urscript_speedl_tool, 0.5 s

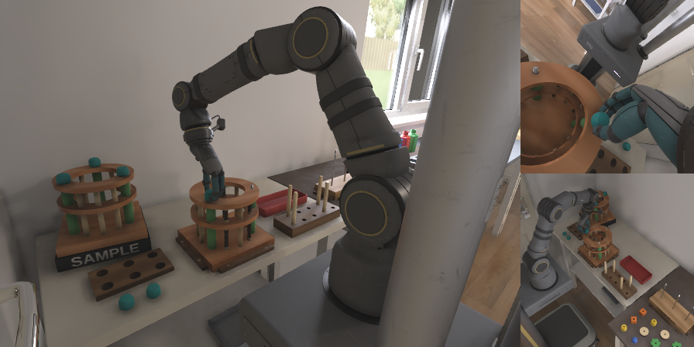R -106 269 603, -12 98 17, 55 21 -81, 21, tips 12 22 104, 20 55 105, 5 56 105. Base. Camera 442, 1 34 94, 100 -3 0

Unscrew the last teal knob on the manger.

speedl(in_tool([0.001, 0.001, 0.000, -0.01, -0.01, -0.02]), a=5)
rq_move(236)
set_thumb([0.000, -0.011, 0.002])
set_index([0.000, 0.005, 0.003])
set_middle([0.000, 0.008, 0.003])
set_base([0.000, 0.000, 0.000])
